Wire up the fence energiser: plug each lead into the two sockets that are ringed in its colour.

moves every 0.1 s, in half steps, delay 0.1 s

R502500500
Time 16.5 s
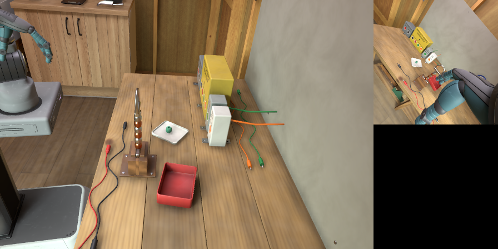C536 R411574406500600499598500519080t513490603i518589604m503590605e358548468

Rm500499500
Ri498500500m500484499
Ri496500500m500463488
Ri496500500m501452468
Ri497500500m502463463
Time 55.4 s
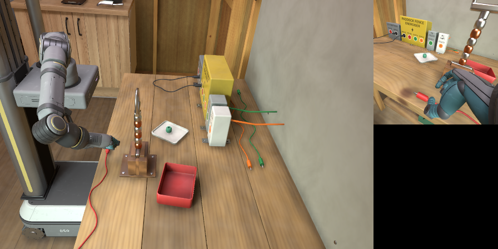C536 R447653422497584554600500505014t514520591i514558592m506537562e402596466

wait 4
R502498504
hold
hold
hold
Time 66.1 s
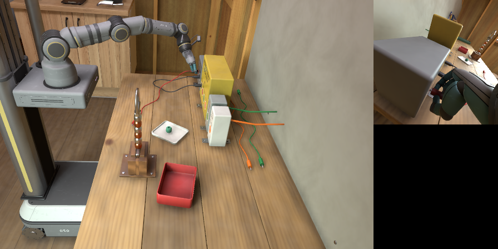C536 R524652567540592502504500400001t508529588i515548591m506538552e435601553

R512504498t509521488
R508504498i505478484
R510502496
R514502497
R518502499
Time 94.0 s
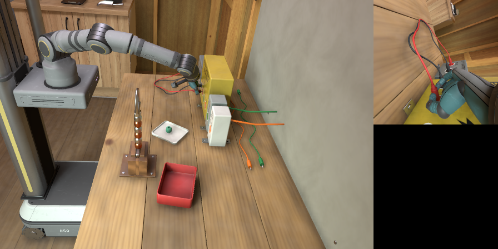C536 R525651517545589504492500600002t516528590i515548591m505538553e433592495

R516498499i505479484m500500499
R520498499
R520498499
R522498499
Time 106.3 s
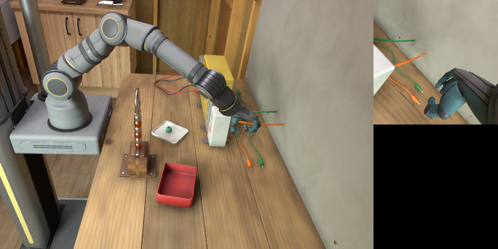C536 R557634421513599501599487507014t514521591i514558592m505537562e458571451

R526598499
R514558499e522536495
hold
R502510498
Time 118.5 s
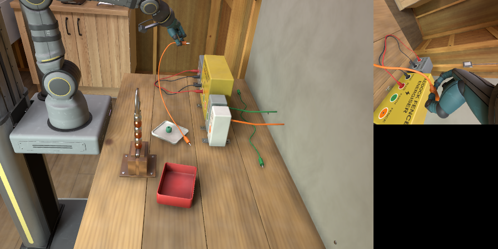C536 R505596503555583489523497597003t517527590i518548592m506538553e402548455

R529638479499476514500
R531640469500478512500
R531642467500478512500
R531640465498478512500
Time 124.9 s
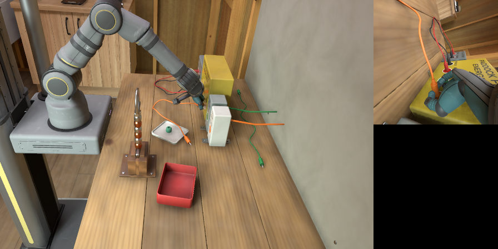C536 R529651489550586502495501600001t520529589i516549593m506538553e449561457

Rt501499499i500501499
Rt501498499i500501499
Rt499494500i499506499m500500501
Rt496493501i499506499m500499505
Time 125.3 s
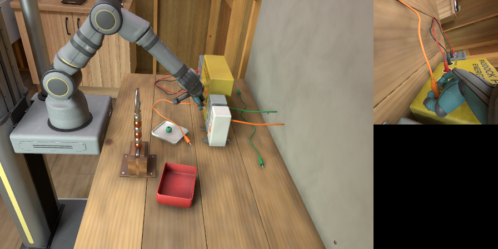C536 R529651489550587502496501600005t522527589i516552592m506538553e448561457

Rt494495501m500498506
Rt495499501i499501500m500499506
Rt496500501m500500505
R496500500
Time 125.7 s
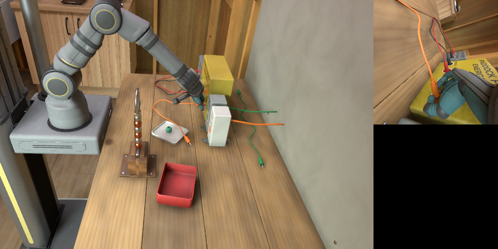C536 R529651489550587502496501600011t516522590i514557591m506536559e448561457

R492498500
R488498500m500500501
R486498497
hold
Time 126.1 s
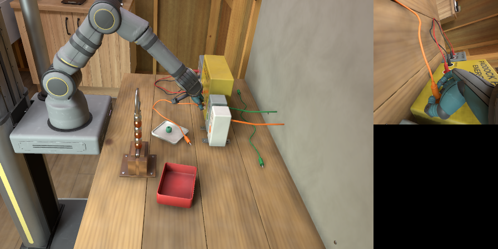C536 R528651489550587502496501600011t515522590i514556592m506536562e448560457

hold
hold
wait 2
R496500500
R494500500t500503500i500497500
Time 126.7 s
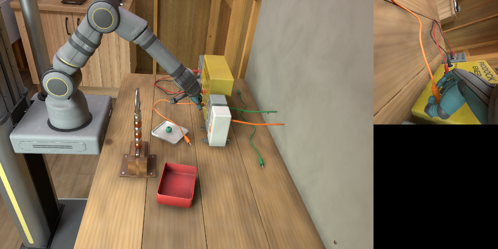C536 R527651489550587502496501600011t515522590i514556592m506536562e447560457

Rt500505500i501495500
hold
Ri501495500
Ri500495500
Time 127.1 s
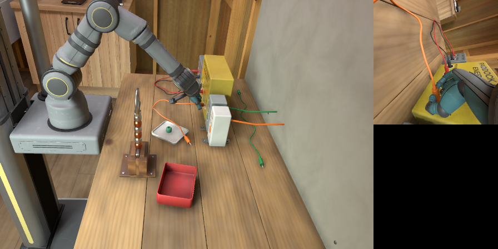C536 R526651489550587502496501600005t515526591i515552592m506536562e446559457

Rt500501500i500499500
Rt500501498i500497498
Rt500505497i501494496m500500498
Rt501508495i502490494m500500497
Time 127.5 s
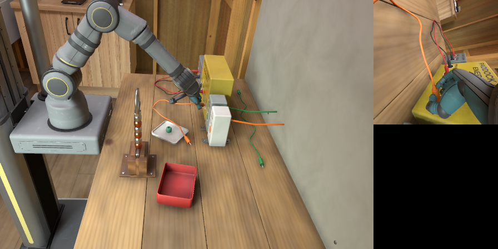C536 R526651489550587502496501600004t514527590i515550591m506536562e446559457

Ri502492495
Rt502510496i502491496m500500497
Rm500500497
R498498500i501491496
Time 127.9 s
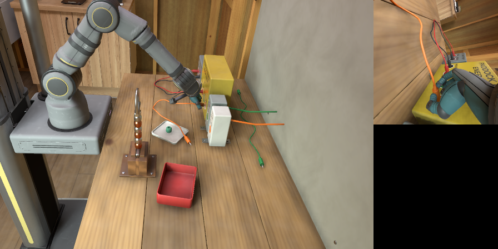C536 R526651489550587502496501600002t515528589i516548591m506536558e446559457

Rm500500497
hold
R500500498t502515492i503486491m500500498
R504500496t503518490i504483489m500501498
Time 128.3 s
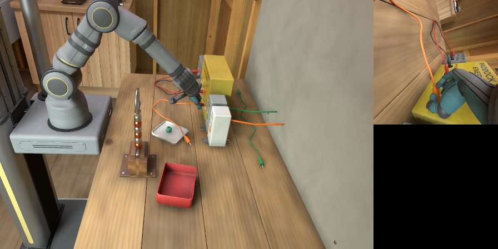C536 R526651489550587502496501600002t515528590i515548591m506536555e446559457

R510500496t503519489i504482488
R512500496
R516500495m500501499
R518500495t502518490
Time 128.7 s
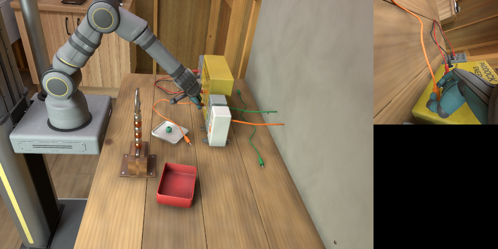C536 R527651489550587502495501600001t516529589i516548591m506537553e447560457

R520500495
hold
hold
hold
R518500495t501519490i504481488
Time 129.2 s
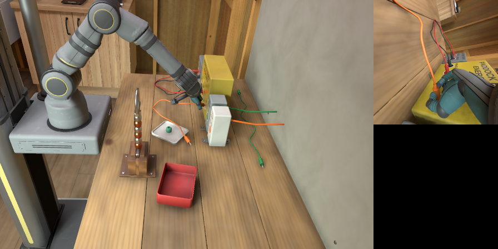C536 R527652489550587502495500600001t517529589i516548591m506538553e448561457

R522502493t501520489i504480486
R526502493t501520488
R528502493
hold
hold
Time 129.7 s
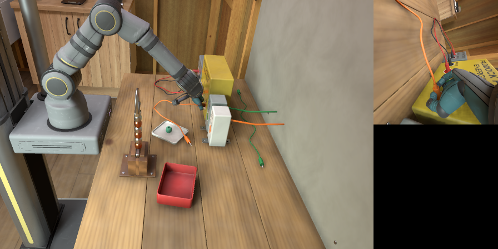C536 R529652489550587502495501600000t517531588i516547591m506538553e449562457

R510488498t501517490i504483487
Rt501518489i504483487
Ri504482486
Rt501519487i504481485
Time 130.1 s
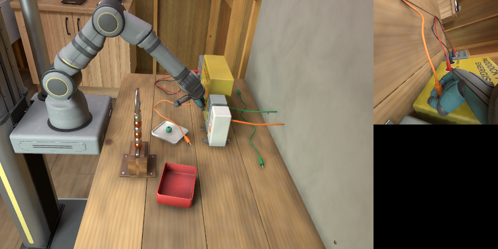C536 R530653489550587502495501600000t517535589i516542591m506538552e450562456

R506488498t501517489i504483487
R502488498t501516490i504485488
R498490500t500515491i503486489
R494490500t500513492i503487490
R492490500t500511493i503489491m500499501
Rt499502497i501499496m500500502
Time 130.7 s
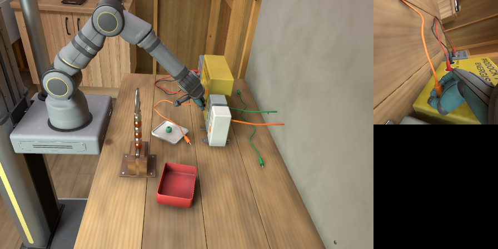C536 R530653489550587502495501600000t517535590i516542592m506538552e450562456

Rt498492501i499510499m500498506
Rt498489501i498513500m500499508
Rt498488501i498513500
Rt498490500i498510499m500500505
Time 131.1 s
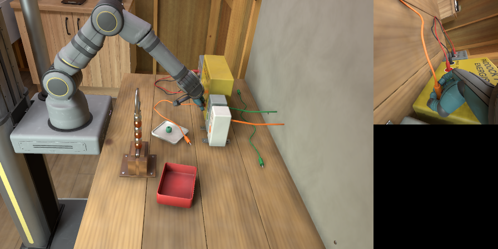C536 R529652489550586502495500600001t515529591i515550592m506536558e449561456

R500500498t499497500i499503500
hold
Rt500502500i500498501
R500498500i500498500
hold
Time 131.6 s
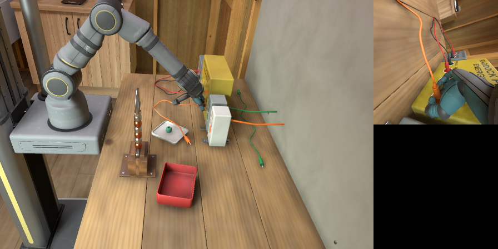C536 R529652489550587502496501600011t514522591i514557592m506536563e449561456

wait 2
R490484498t500498500i500502500
R476466497
R448444496
R426430495
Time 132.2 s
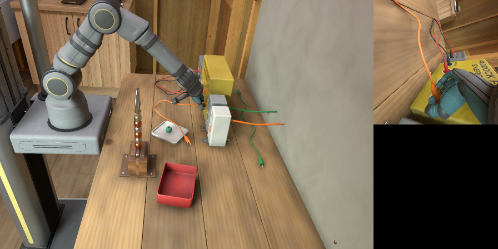C536 R528650489550587502496501600012t514522591i514557592m506536563e447560456

R422434493
R434448493
R458470496
hold
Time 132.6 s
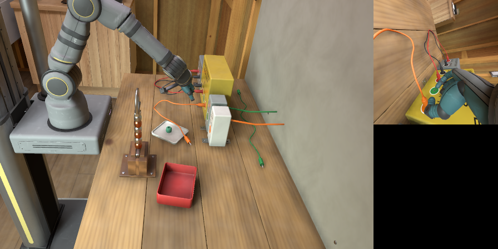C536 R517640488550586502496501600013t514521591i514558592m506536563e434552456

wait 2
R500498498
hold
R500500496
R502506490502506504500
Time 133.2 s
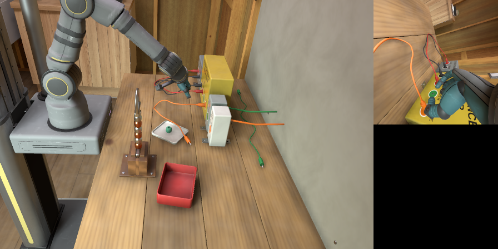C536 R514638488550587502496501600013t514521591i514558592m506536563e430551456

R505518476502518510500
R508530456503532520500e514506509
R508544436505546526500e517508517
R507552418505558532500e521510525
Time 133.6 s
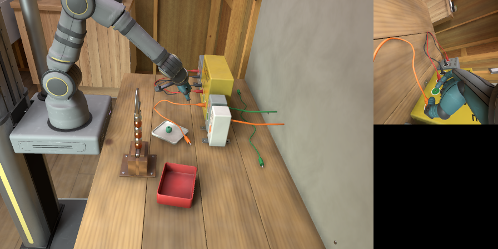C536 R514640485546589499503500600013t514521591i514558592m506536563e432552456

R508554402503570534500e523512527
R506548390501578532500e521512533
R506540384501582528500e517512537
R504526384499580522500e513512539
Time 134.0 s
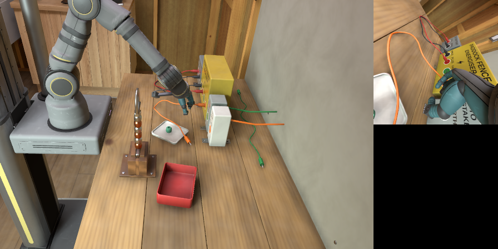C536 R514649471527596489537500593013t514521591i514558592m506536563e435553460

R504512390499574516500e509510538
R506500402498566510500e505508536
R505492420498554504500e501508532
R504490442498538500500e499506524
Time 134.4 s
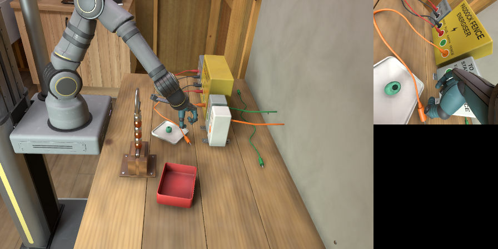C536 R514652453510598482572506570013t514521591i514558592m506536563e437555466

R501492464498522500500
hold
hold
R502498498500502500500
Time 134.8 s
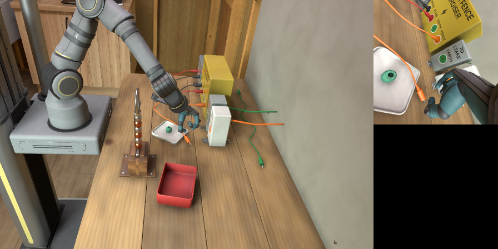C536 R514651446506598479582507556013t514521591i514558592m506536563e437556469

hold
hold
R502506500496502494500t501501500i500499500
R502516500492506488500t500503499i500497499m500500499
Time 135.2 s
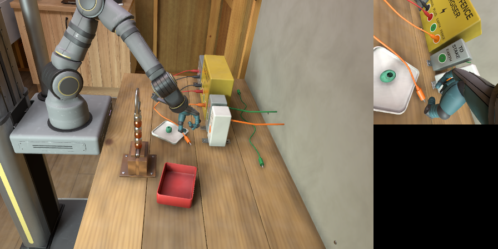C536 R514651445506598479583507556013t514521591i514558592m506536563e437556469

R504530502485510479500t500502500i500499500m499500500
R502542504481514473500t500504499i500496499m500500499e503508524
R500548502481514477500t501500500i500501500m499500500e514522549
R498550500487510485500t501500500i500498500
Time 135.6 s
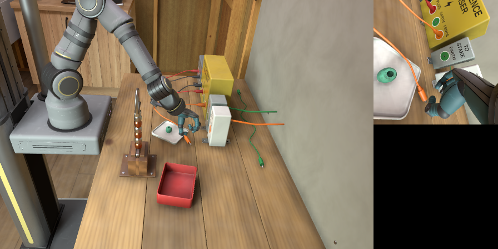C536 R515656446516595472586501551009t514524590i514555591m505536562e437556469

R498540498t500503500i500496500m500500501
R500530498t500504500
Ri501495500
R500508500t500503500i500495500
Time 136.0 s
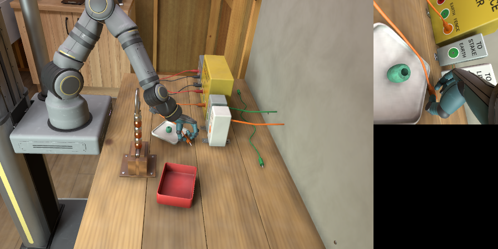C536 R515662446518592467588500548005t515526590i515552591m505536563e440560477

Ri501495500
Rt500500499i500498499m500500499
Rt501504497i501495496m500500498
Rt502509495i502491494m500500497
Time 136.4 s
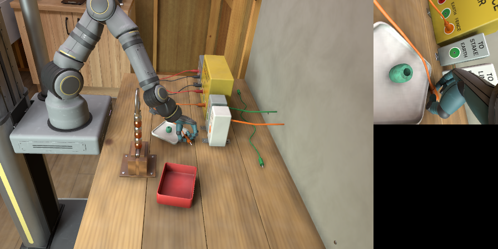C536 R515662446519592467588500548003t514527590i515550592m505536562e441561477

R500490498m500500497
R500470500498500500500t501511495i502490495m500500497
R502456500494490502500m500500497
R504454502486470507500t501512495
